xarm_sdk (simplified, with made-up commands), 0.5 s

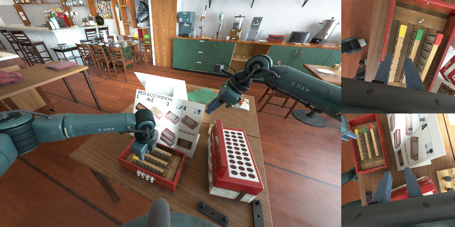R 520 -194 328, 23 44 -87, 88 -47 -1, 26. L 446 86 151, 7 14 -99, 88 -47 0, 26. Base. Head -4 38. Camera 118 -4 629, 78 -6 -62, -7 -100 0
right.set_servo_cartesian([520.1, -193.6, 327.8, -179.5, -29.8, 61.8])
right.set_gripper_position(200)
left.set_servo_cartesian([445.7, 85.7, 150.8, -179.8, -9.2, 61.8])
left.set_gripper_position(204)
base.move(0.0, 0.0, 0.0)
head.move(-4.2, 38.2)

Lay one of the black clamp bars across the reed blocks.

right.set_servo_cartesian([518.2, -195.4, 328.7, -179.6, -30.0, 61.8])
left.set_servo_cartesian([444.2, 84.2, 151.7, -179.9, -9.3, 61.8])
base.move(-82.3, -43.3, -9.1)
